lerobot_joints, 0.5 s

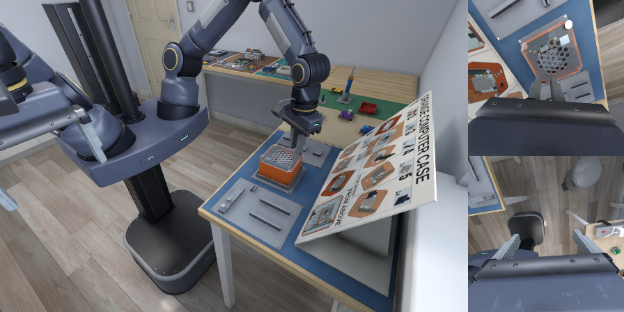R joints 5 1 2 108 -21 72 4, 362 -299 273, 0 0 -100, 0 -100 0, 110. L joints 5 44 10 88 -34 55 -93, 528 202 97, 0 0 -100, -90 44 0, 18. Torso joints 532. Base. Camera 716 -311 484, -50 60 -62, 78 62 -4
{"right_j1.pos": 5.1, "right_j2.pos": 0.8, "right_j3.pos": 2.0, "right_j4.pos": 107.5, "right_j5.pos": -21.2, "right_j6.pos": 71.7, "right_j7.pos": 3.6, "right_grip.pos": 100, "left_j1.pos": 5.0, "left_j2.pos": 43.5, "left_j3.pos": 10.2, "left_j4.pos": 88.0, "left_j5.pos": -33.7, "left_j6.pos": 54.9, "left_j7.pos": -92.5, "left_grip.pos": 16, "t1.pos": 531.7, "forward.pos": 0.0, "left.pos": 0.0, "turn_left.pos": 0.0}

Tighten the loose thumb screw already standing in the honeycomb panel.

{"right_j1.pos": 5.2, "right_j2.pos": 0.8, "right_j3.pos": 2.0, "right_j4.pos": 107.5, "right_j5.pos": -21.1, "right_j6.pos": 71.7, "right_j7.pos": 3.6, "right_grip.pos": 100, "left_j1.pos": -6.8, "left_j2.pos": 42.0, "left_j3.pos": -4.2, "left_j4.pos": 91.6, "left_j5.pos": -22.7, "left_j6.pos": 50.1, "left_j7.pos": -33.7, "left_grip.pos": 16, "t1.pos": 531.6, "forward.pos": 0.0, "left.pos": 0.0, "turn_left.pos": 0.0}
